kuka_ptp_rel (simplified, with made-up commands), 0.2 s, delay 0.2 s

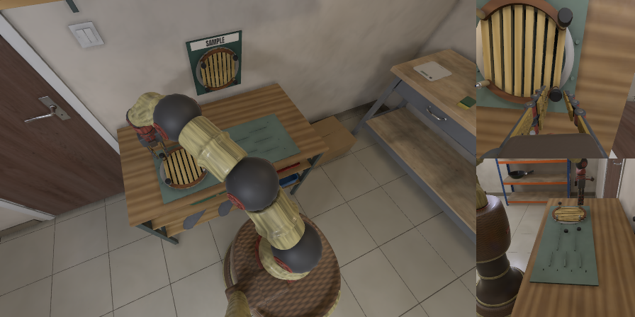R joints -25 44 24 62 0 49 -162, 691 310 77, 0 1 -100, -11 99 1, 36. Torso joints 243. Camera 42 168 938, 46 -21 -86, -41 -91 1

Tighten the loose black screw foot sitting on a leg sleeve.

PTP_REL {A1 0.10, A2 0.21, A3 -0.11, A4 -0.18, A5 0.24, A6 0.24, A7 -0.58}
